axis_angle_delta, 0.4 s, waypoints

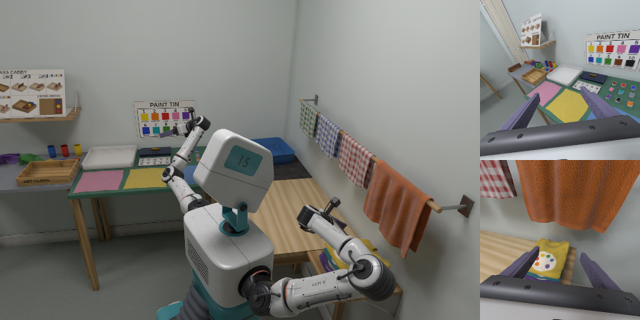R 467 -167 262, 82 -7 -57, -17 -98 -13, 105. L 151 858 362, -39 82 -41, 91 40 -8, 105. Base. Camera -377 -773 1024, 46 77 -44, 86 -50 2

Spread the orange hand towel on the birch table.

right position: 0.1 -0.5 -1.1; rotation: 0.86 0.50 -0.13 10.2; gripper: 10.0
left position: 5.4 -0.1 -1.7; rotation: -0.38 0.30 -0.87 11.9; gripper: 10.2
base: 0.0 0.0 0.0
